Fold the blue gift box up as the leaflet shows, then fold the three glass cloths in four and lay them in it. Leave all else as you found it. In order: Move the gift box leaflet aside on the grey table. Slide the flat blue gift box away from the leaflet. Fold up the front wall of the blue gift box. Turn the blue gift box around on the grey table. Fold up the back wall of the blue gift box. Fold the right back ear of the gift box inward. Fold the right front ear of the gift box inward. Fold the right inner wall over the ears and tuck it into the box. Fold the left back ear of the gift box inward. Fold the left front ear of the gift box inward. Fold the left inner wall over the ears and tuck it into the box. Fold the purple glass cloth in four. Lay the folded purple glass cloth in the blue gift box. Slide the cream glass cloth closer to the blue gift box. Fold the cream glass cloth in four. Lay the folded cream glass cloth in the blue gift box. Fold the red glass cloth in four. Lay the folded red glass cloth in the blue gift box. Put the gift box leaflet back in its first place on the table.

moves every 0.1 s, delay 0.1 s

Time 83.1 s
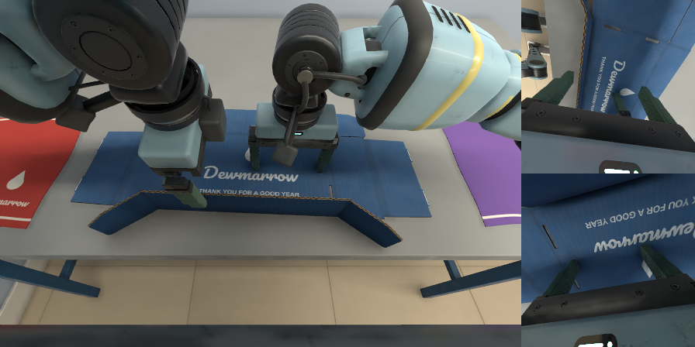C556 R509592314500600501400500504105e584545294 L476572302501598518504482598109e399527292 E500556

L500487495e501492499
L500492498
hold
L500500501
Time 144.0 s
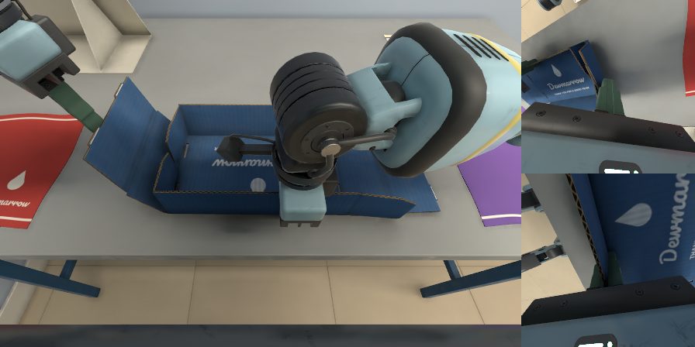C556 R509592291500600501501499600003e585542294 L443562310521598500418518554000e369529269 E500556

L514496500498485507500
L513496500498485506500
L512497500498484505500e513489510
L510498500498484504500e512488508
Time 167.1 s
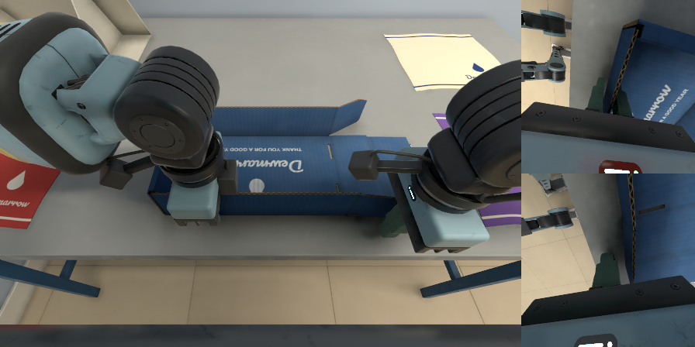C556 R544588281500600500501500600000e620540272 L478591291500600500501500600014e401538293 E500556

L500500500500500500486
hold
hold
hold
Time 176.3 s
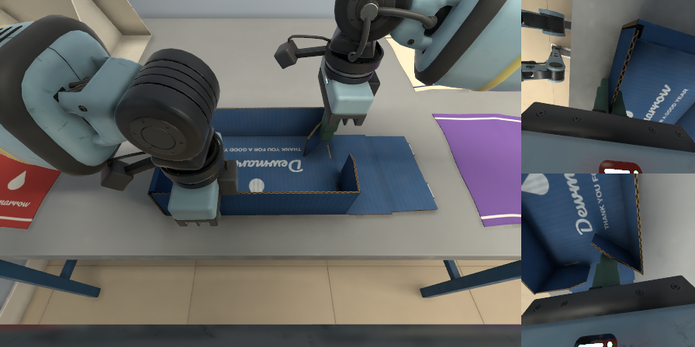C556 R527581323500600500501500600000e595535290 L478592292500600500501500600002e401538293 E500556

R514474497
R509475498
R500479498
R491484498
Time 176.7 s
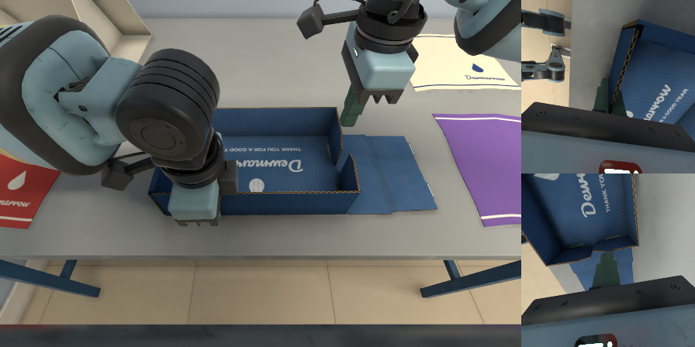C556 R532570321500600500501500600000e600530287 L478592292500600500501500600002e401538293 E500556

R492491499
R497497499
hold
hold
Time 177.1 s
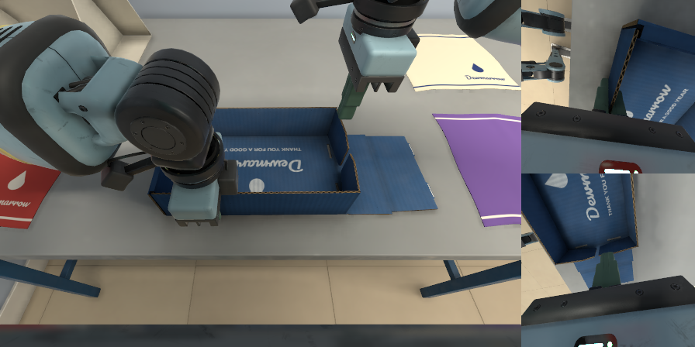C556 R529566320500600500501500600000e597528288 L478592292500600500501500600002e401538293 E500556

R507501499500500502500
R516501497500500504500
R524500494500500506500e529503483
R529500493500500508500
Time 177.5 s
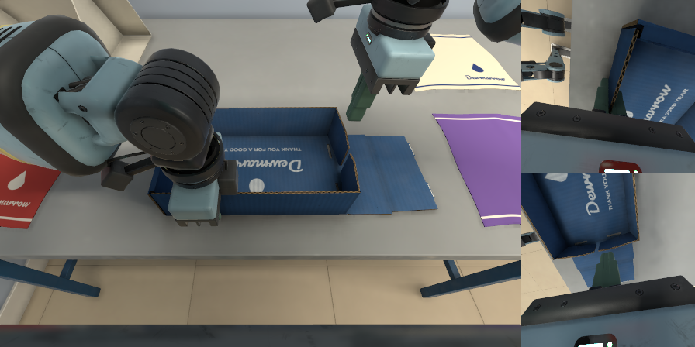C556 R534566319496600500501500600000e601529286 L478592291500600500501500600002e401538293 E500556

R532500492500500508500
R532501492500500508500
R531500492500500508500
R532501493499500509500
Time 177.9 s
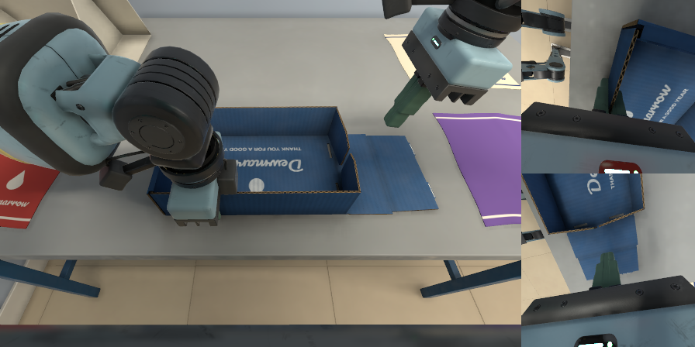C556 R548566315483599500501500600000e616532275 L478591291500600500501500600002e401538293 E500556

R531503493499500510500
R529507494500500512500
R526511495500500513500 L500503500
R525514495500500515500 L500501500
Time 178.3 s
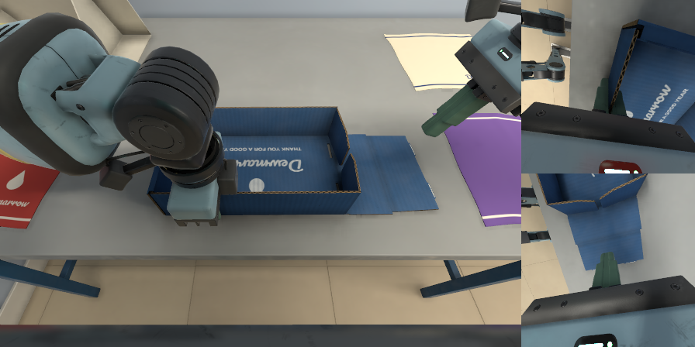C556 R561568312467594500501500600000e629536260 L478591291500600500501500600002e401538293 E500556

R524516496500500515500 L500500500500500499500
R524515496500500515500 L500499500
R524516496500500515500 L500498500500500497500
R522518496500500514500 L500497500500500496500
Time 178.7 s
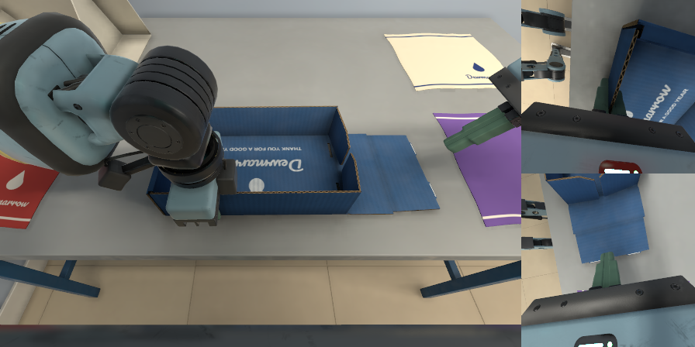C556 R572575310446584500501500600000e637541245 L478591291501600500501500600002e400538293 E500556

R515524497500500510500 L499497500500500496500
R508529499500500505500 L499497500500500496500
R503526500 L499498500500500496500
R500518500e500500500 L500498500500500497500
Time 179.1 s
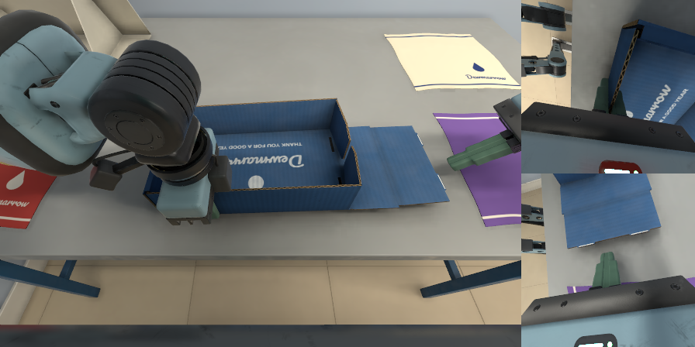C556 R577586309436577500501500600000e639544236 L478590291507600500501500600002e397539292 E500556

R499510500500500500500 L500499500500500498500
hold
L500500500
hold
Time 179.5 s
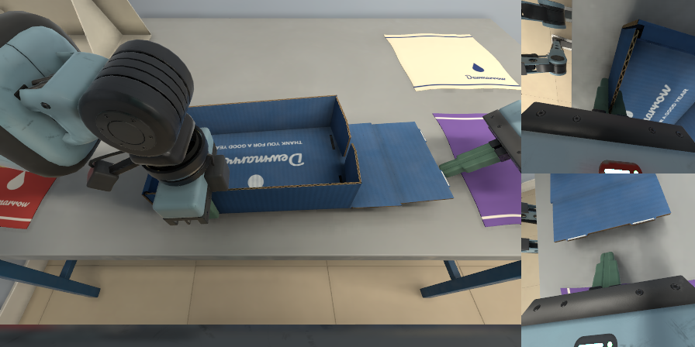C556 R577589309436577500501500600000e639544236 L477590291509600500501500600002e395539291 E500556

hold
R495501500
R489502500
R485503500
R483502500
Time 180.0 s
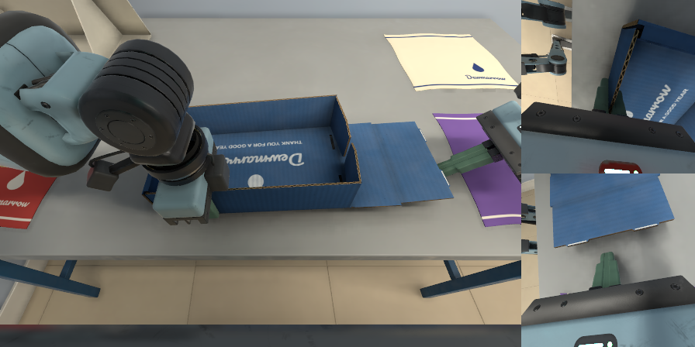C556 R574590309436577500501500600000e639544237 L478590291509600500501500600002e395539291 E500556

R485501499
R488500499
R493500500
hold
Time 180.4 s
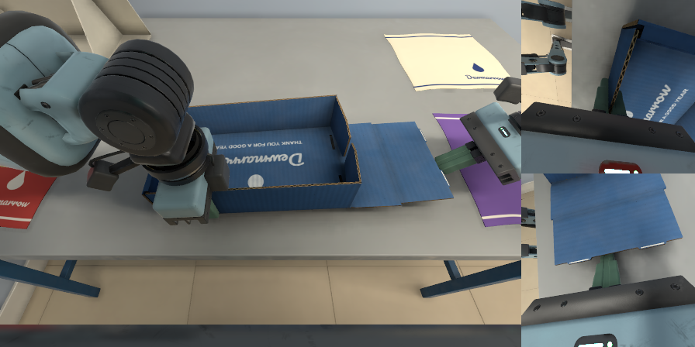C556 R568590309436577500501500600000e638545240 L478590291509600500501500600002e395539291 E500556

L500501500500500501500
L501503500500500504500
L501504500500500505500
L501504500500500504500
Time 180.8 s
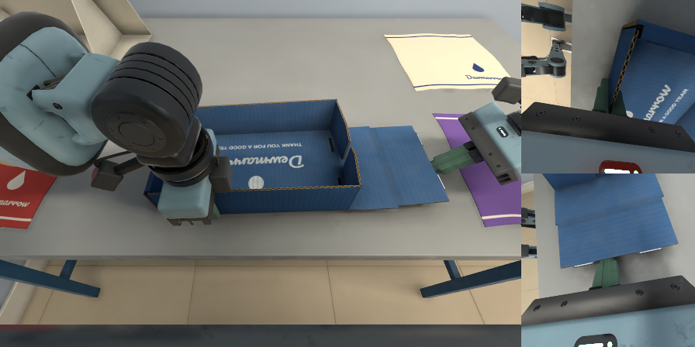C556 R568590309436577500501500600000e638545240 L478590291505600500501500600002e397539292 E500556

L500505500500500503500
R500499500 L500506500500500503500
R500497500 L500506500
R499494501
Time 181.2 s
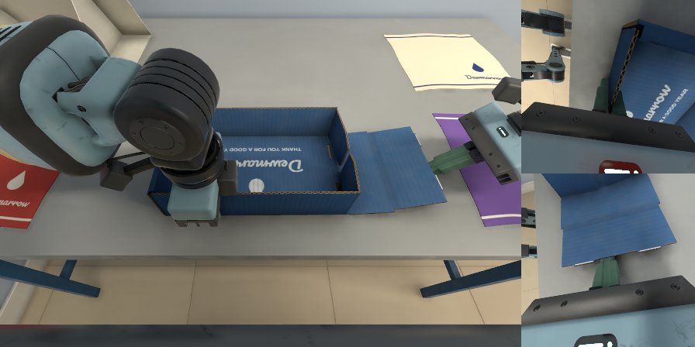C556 R568590309436577500501500600000e638545240 L478591291500600501501499600002e401539293 E500556

R498490501500500499500
R498488500500499499500
R497486500504495498500
R496485500508490498500
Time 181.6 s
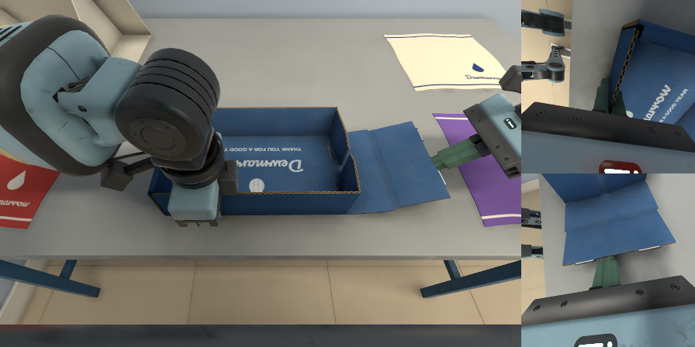C556 R567586309437578500499499600000e638545241 L478591291499600501501499600002e401539293 E500556

R495484501510488498500
R494484501510487497500
R492483500509487494500
R491483500509487492500
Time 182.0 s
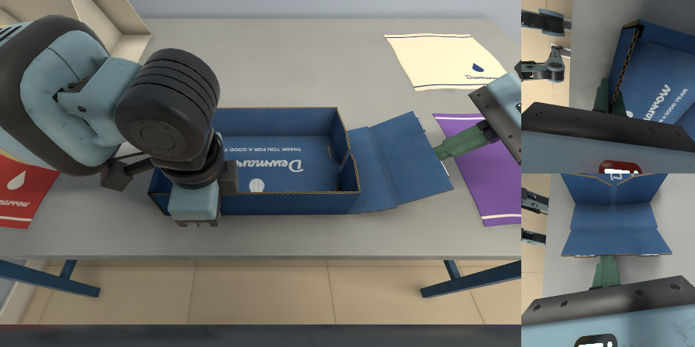C556 R565579309441581500481485597000e637544243 L478591291500600501501499600002e401539293 E500556

R490484500508487491500e493492517
R490485500508487491500
R489485500508486490500
R488486500507485490500
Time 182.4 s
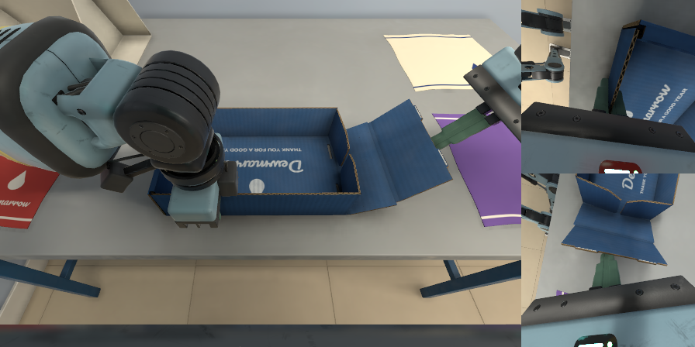C556 R561572309452588500459478589000e635541249 L478592291500600501501499600002e401539293 E500556

R486487500506486491500
R485488500506486491500
R486489500505485491500
R486490500505485492500
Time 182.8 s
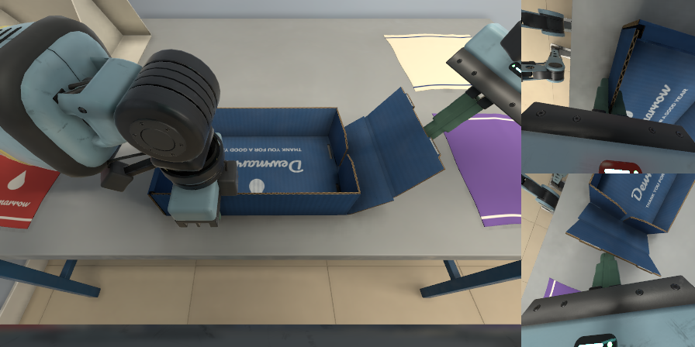C556 R555566309466594500437477575000e630538259 L478592291499600501501499600002e401539293 E500556

R486491501505485492500
R486492500504485492500e484488519
R486493500503485493500
R487494500503485493500
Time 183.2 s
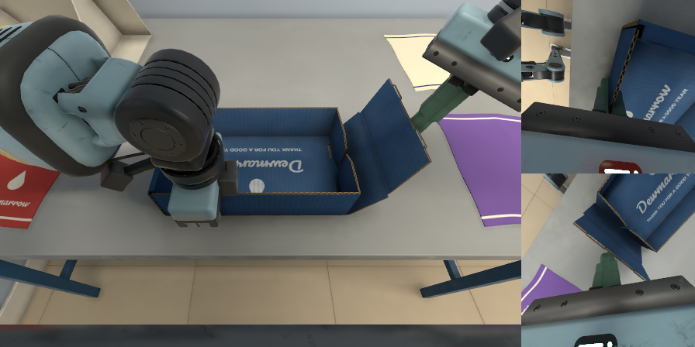C556 R549562309478597500420482557000e623534268 L478591291499600501501499600002e401539293 E500556

R487495500503485493500
R486496500502484494500
R487497500502484494500
R488498501502485495500
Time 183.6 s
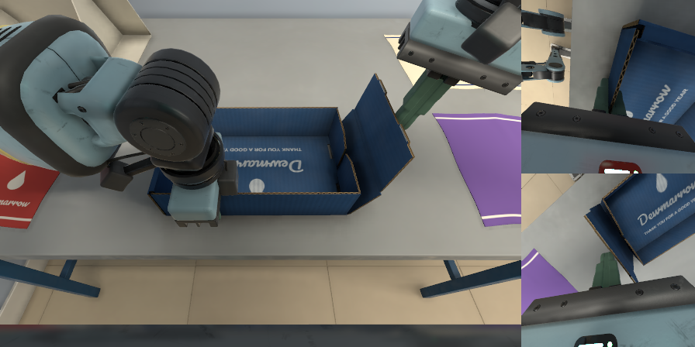C556 R543560309488599499407489535000e616531276 L478591291499600501501499600002e401539293 E500556

R489498501501485496500e487489509
R490499500501484496500e489484506
R492499500501484496500e490489506
R494499500501486497500e492496505
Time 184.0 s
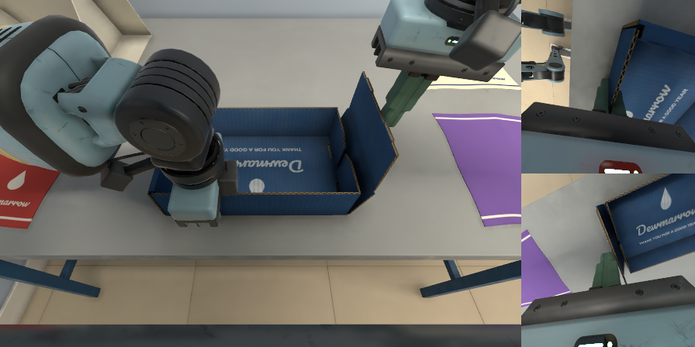C556 R539559309495600500401495512000e610526280 L478592291499600501501499600002e401539293 E500556

R496500500500491499500
hold
hold
R498501501
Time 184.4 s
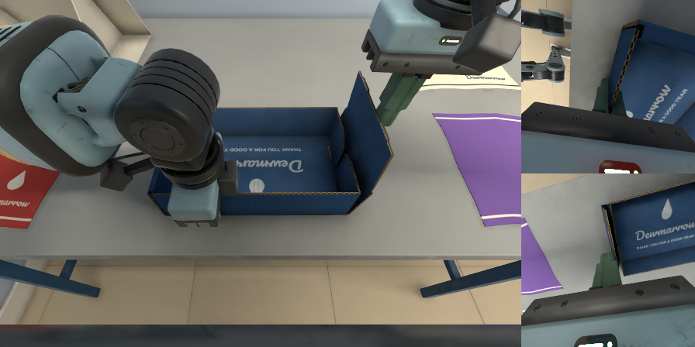C556 R537559309497600499400497500000e607525281 L478591291499600501501499600002e401539293 E500556

R495501501
R492501501500500501500
R489502500500500502514
R490503500500500503500
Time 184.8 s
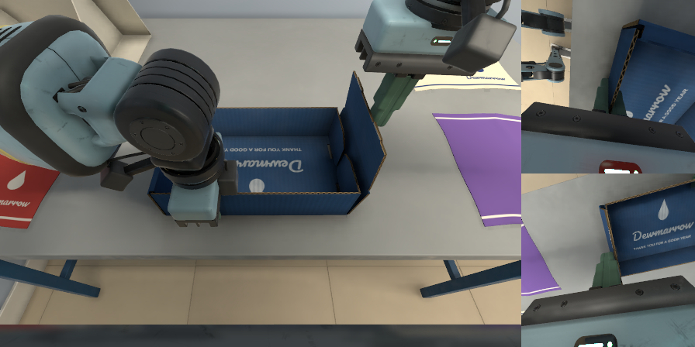C556 R535559309496600499400496501000e606525282 L478591291499600501501499600002e401539293 E500556

R493505501500500504526
R495507501500500506500
R495509500500500507523
R496512500500500506500
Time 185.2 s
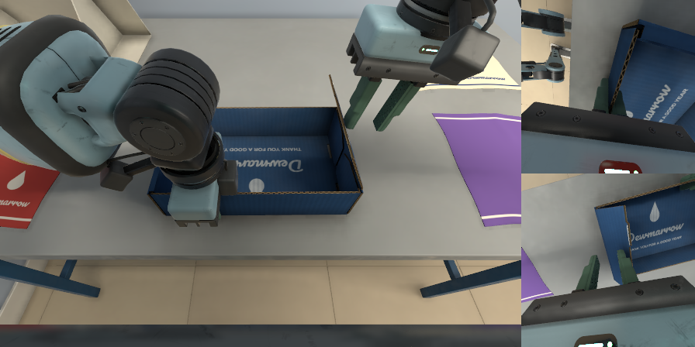C556 R532561309488599500401488501038e606528283 L478591291499600501501499600002e401539293 E500556

R496513500500500505521
R499515500500500504500
R498516500500500505509
R498518500500500504500
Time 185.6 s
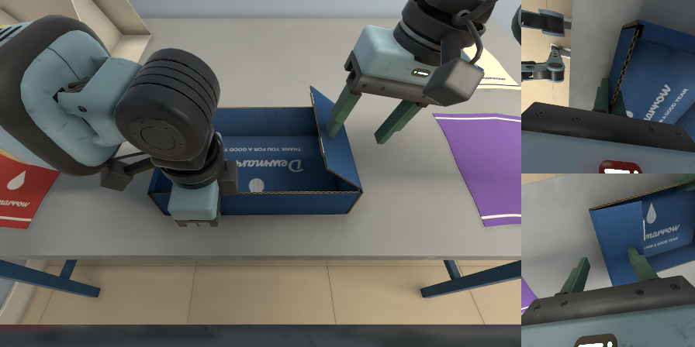C556 R531567309481598500402481501071e609532281 L478591291499600501500499600002e401539293 E500556

R498518500
R498517501500500500497
R497515500500500500490e498503501
R495511500
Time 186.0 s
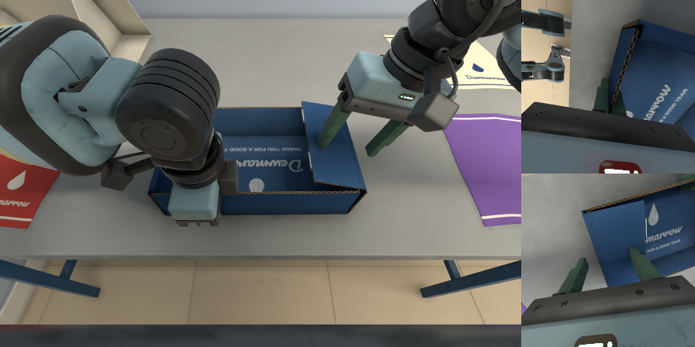C556 R529573309477597500403477501064e611537280 L478591291499600501500499600002e401539294 E500556

R494507500499500499493
R493504500
R495503501
R497504501500500499500
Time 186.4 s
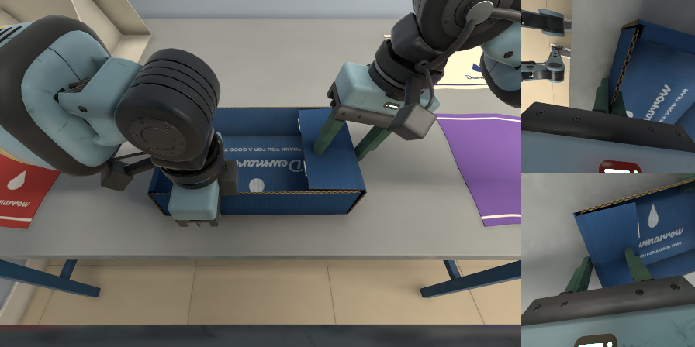C556 R527576309478597500403478501056e609537281 L478592291499600501500499600002e401539293 E500556

R499506500500500498497
R501507500500500497500
R501508500500500496496
R501508500500500495500
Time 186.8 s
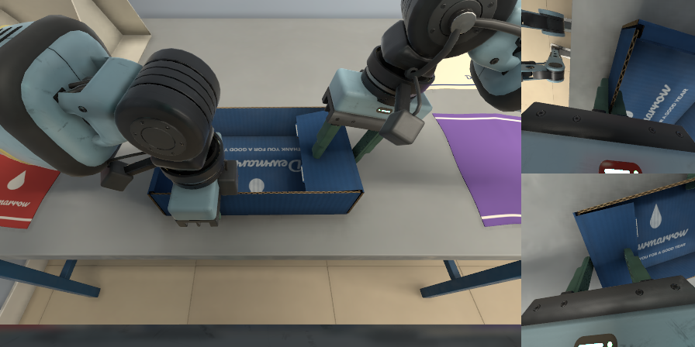C556 R526578309481598500402481501050e608538282 L478592291499600501500499600002e401539293 E500556

R502508501500500495500
hold
hold
hold
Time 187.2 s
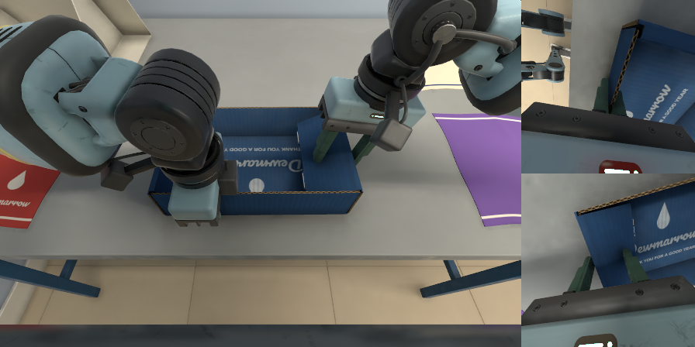C556 R527580309486599500401486501049e606538283 L478592292499600501500499600002e401539294 E500556

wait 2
R500505500500500497497
R501509500500500495496
R501512501500500495500
R502513501500500495496
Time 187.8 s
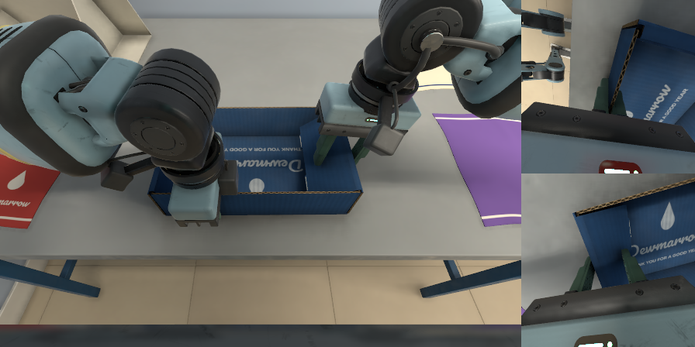C556 R527582309490599500401490501045e605538284 L478592291499600501500499600002e401539294 E500556

R502513500500500495500
R502513500499500495496
R503512501499500495500
R503511501500500496494
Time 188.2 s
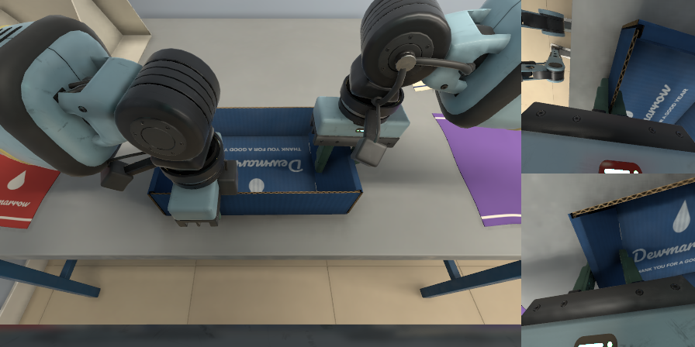C556 R528587309497600500400497501038e603539286 L478592292499600501500499600002e401539294 E500556

R503509501500500497495
R502508500500500499493
R504505500
R505503500500500500488
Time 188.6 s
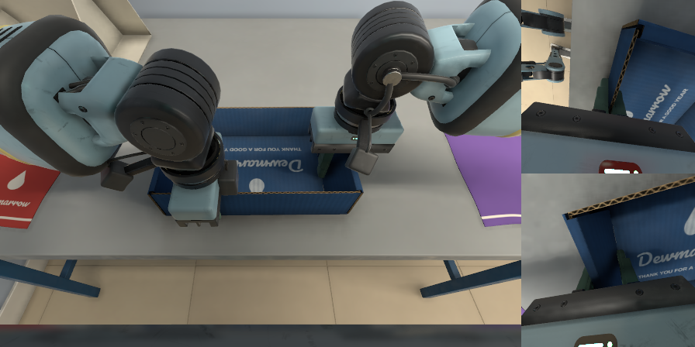C556 R529590309499600500400499500030e602540286 L478592291499600501500499600002e401539293 E500556

R506503500
R506503501500500498490
R508504501500500498490
R509504501499501498490
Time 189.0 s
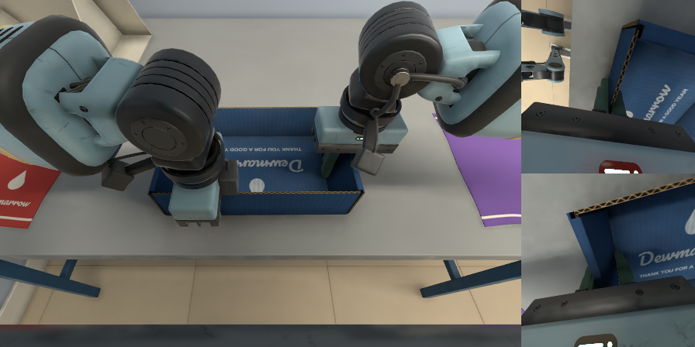C556 R530590309498600500400498500024e604540285 L478592292499600501501499600002e401539294 E500556

R508504501499501497490
R506504501500500497490
R505504501500500497491
R504504501500501497491
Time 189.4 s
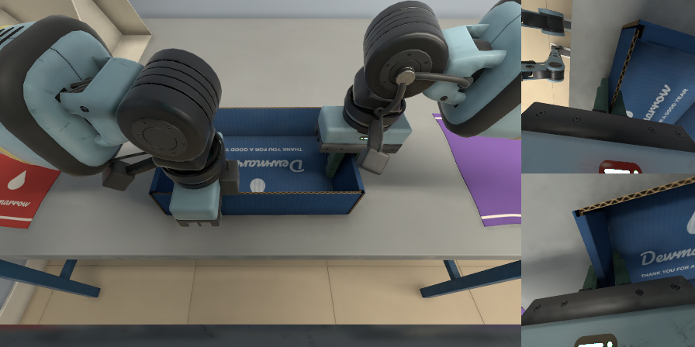C556 R531590309498600500400498500017e605541285 L478592292500600501501499600002e401539294 E500556

R504504501500501497492
R503504501500500498493
R503504501500500498493
R503504501500500498493
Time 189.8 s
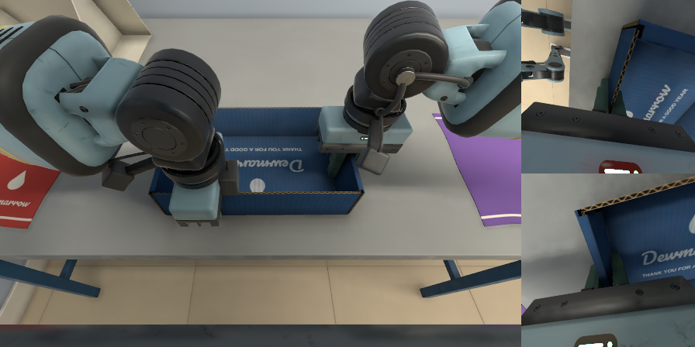C556 R531590309499600500400499501011e605540285 L478592292500600501501499600002e401539294 E500556

R501504501500500499495
R501504501500500499495
R501504501500500499495
hold
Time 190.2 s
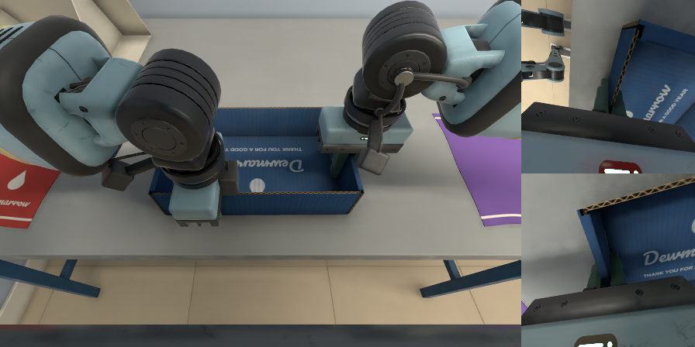C556 R532590309500600500400500500009e605540285 L478592292500600501501499600002e401539294 E500556

hold
R501505501500500500506
R502507501
R503508501
R503509501
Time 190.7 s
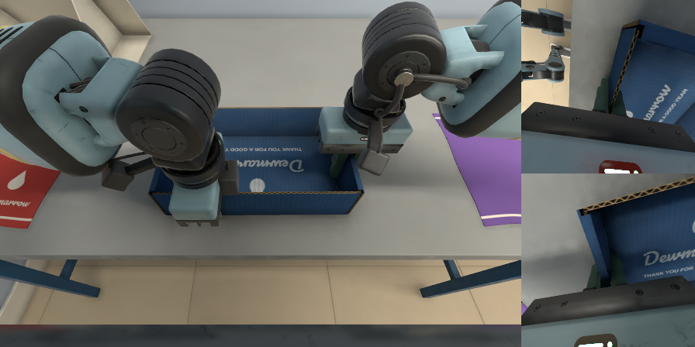C556 R532590309500600500400500500010e605540285 L478592292500600501501499600002e401539294 E500556

R504510501
R504511501
R504511500
R504511500
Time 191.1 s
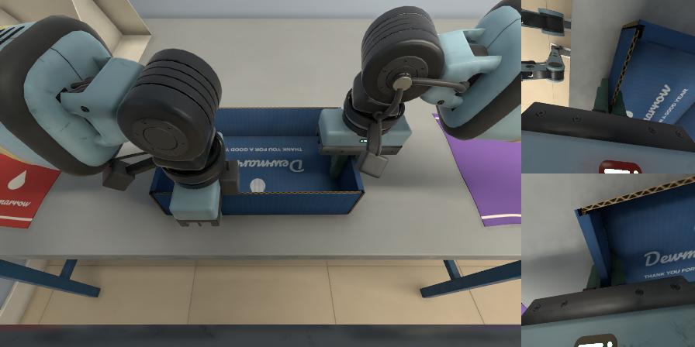C556 R532591309500600501400500500010e605541285 L478592292500600501501499600002e401539294 E500556

R504510500
R504510500
hold
hold
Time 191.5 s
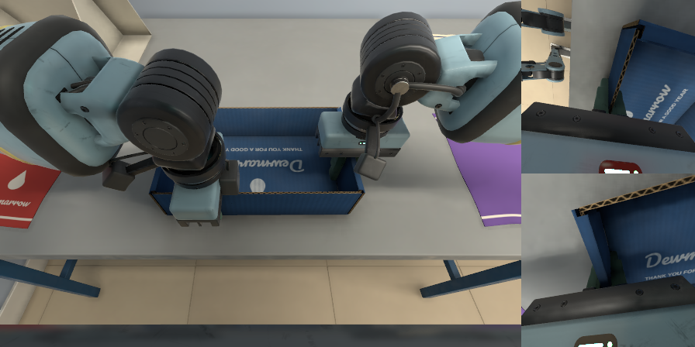C556 R532592309500600501400500500010e605542285 L478592292500600501501499600002e401539294 E500556

hold
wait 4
R503504500499501500490 L499503500
R501501500499501500511e500496500 L499501500499500500513
R501499500 L499500500
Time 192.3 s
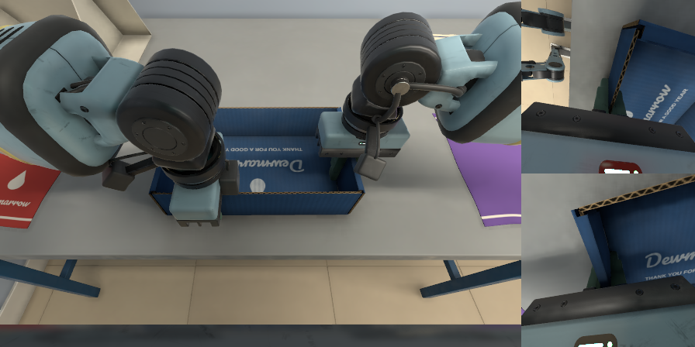C556 R532592309500600501400500501009e605542284 L478592291500600501501499600002e401539294 E500556

R500498500499500500524 L500500500500500500524
R499497500 L500498500
R499497500 L500497499
R500498500
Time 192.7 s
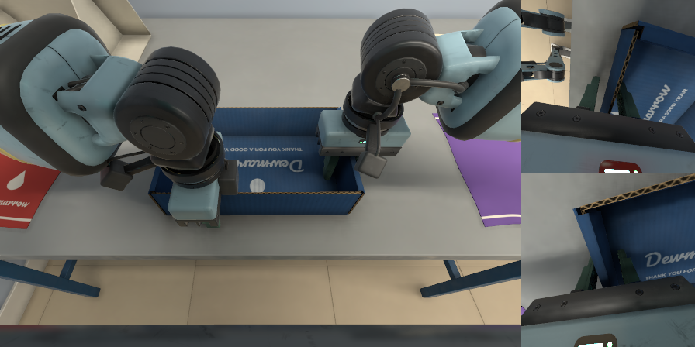C556 R532591309500600500400500501034e605540284 L478591291500600501501499600030e401538293 E500556

hold
hold
R500491500500500500503 L500497500
R500480500500500500506 L500492500500500500503
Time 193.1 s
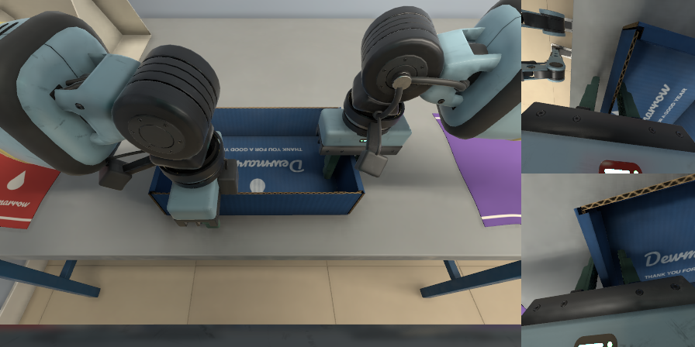C556 R532591309500600499400500501035e605540284 L478591291500600501501499600030e401538293 E500556

R500470500500501500500 L500488500
R501466500500503500503 L500486500
R503467500500509500500 L500485500
R506472500500514500500 L500486500e499488499
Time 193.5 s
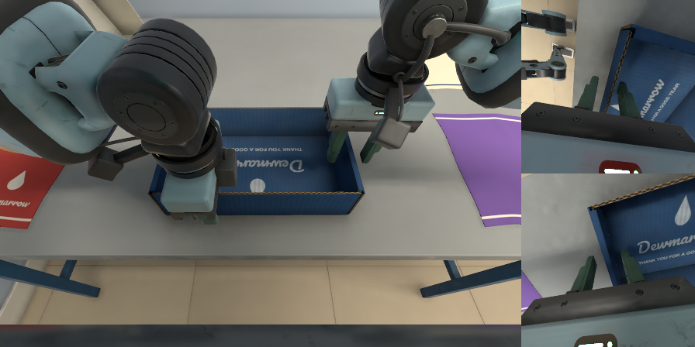C556 R532577309500600500400500504043e604534285 L478585291500600501501499600033e401536293 E500556

R508477500500517500500 L500486500
R509482500500518500503 L500485500499500500503
R510489500499518500500 L500485500
R512494500499517500500 L500485501500500500500
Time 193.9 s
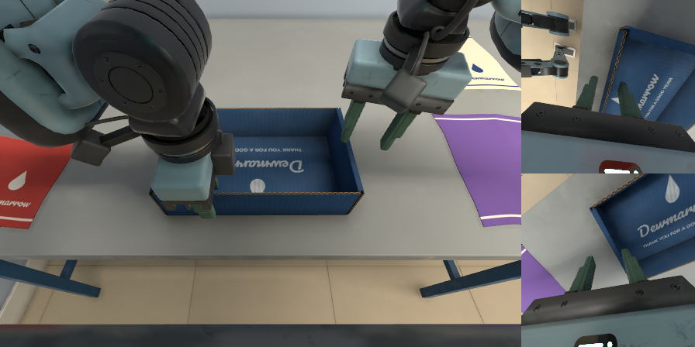C556 R536568309500600500405500530046e606529283 L478579291500600500501500600036e401532293 E500556

R513498500500517500500 L501485501
R514499500500518500500 L502485502500500500503
R513499500500518500500e511495491 L501486502
R513498500500517500500 L502486503
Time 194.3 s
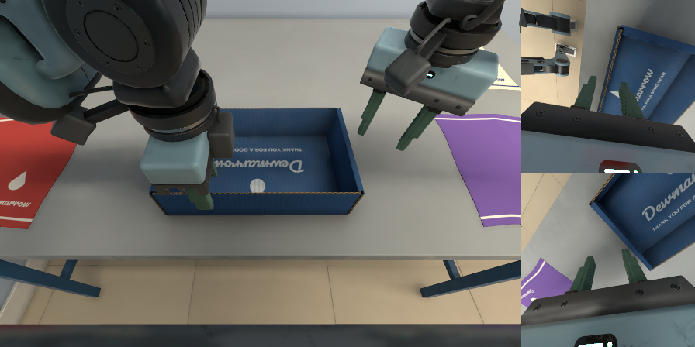C556 R542567309500600499416500555046e610529280 L478572292500600500501500600039e402528293 E500556

R513498500500517500500 L503488506
R514499500500518500503 L505490510500500500504
R513499500500518500500 L506494512
R513498500500517500500 L506496512
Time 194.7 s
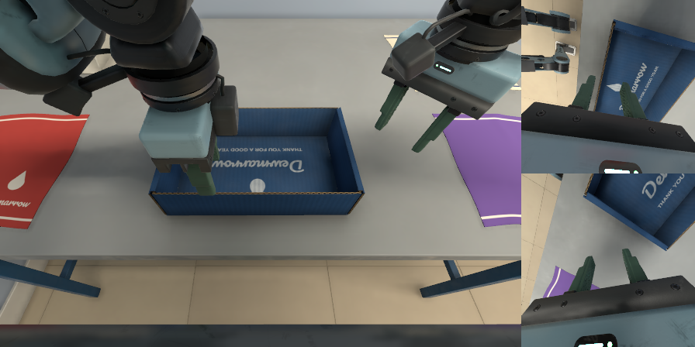C556 R547566309500600500434500575049e614527276 L480567295500600500500500600043e404525293 E500556

R513498500500517500500 L506497513
R514498500500518500500 L506497514500500500503
R513499500500517500500 L506498513
R513499500500517500500 L507498513
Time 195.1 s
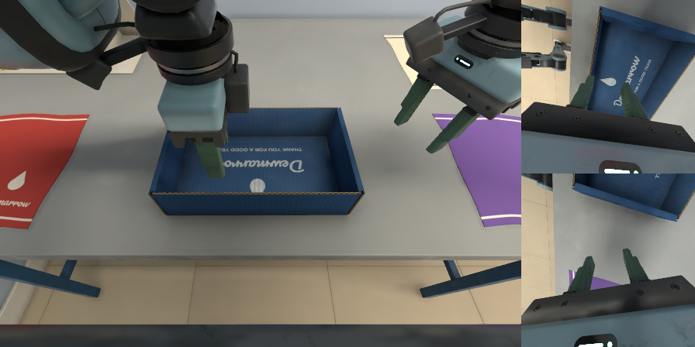C556 R553565309500600500457500590049e618527272 L483566301500600500500500600046e407525294 E500556

R513498500500518500500 L507498514
R514498500500518500500 L506498514501500500503
R514498500500517500500e507496491 L506498513e507495502
R513499500499517500500 L506497512500500500500
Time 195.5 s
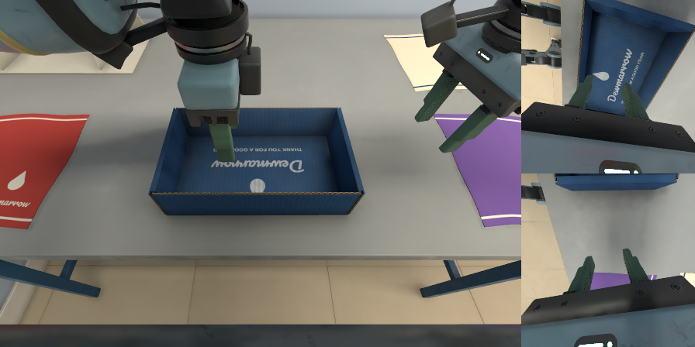C556 R559564309500600500482500598049e622528268 L486565307499600500501500600049e411525295 E500556

R510499500500514500500 L505497510
R507499500500509500500 L504498507
R503499500500504500500 L502500504
L500500501
